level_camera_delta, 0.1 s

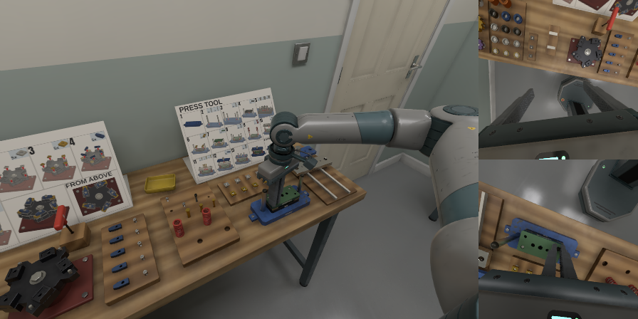R 113 532 481, 0 100 0, -75 0 -66, 9. L -501 293 65, 0 100 0, 68 0 74, 128. Base. Camera 1418, 0 61 79, 100 0 0

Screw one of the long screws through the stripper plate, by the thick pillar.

R500500501500569500492 L500500500 B500500500
